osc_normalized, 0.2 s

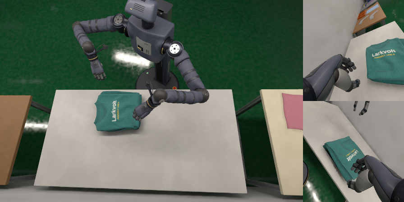R 423 -158 1043, 1 -3 -100, 60 80 -2, 32, tips 15 23 124, 21 71 126, 4 70 125, -13 71 122, -27 72 109. L 522 254 1113, 6 -9 -99, -88 46 -10, 33, tips 15 -23 124, 21 -70 125, 4 -71 125, -13 -71 122, -28 -73 110. Base. Camera 688 517 2107, -25 -24 -94, -55 83 -6

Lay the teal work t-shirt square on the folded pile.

[0.087, -0.203, 0.005, 0.036, 0.010, -0.105, 0.33, 0.000, 0.000, 0.000, 0.000, 0.000, 0.000, 0.000, 0.000, 0.000, 0.000, 0.000, 0.000, 0.000, 0.000, 0.000, 0.001, -0.025, 0.041, 0.025, 0.027, 0.010, 0.31, 0.000, 0.000, 0.000, 0.000, 0.000, 0.000, 0.000, 0.000, 0.000, 0.000, 0.000, 0.000, 0.000, 0.000, 0.000, 0.000, 0.000, 0.000]
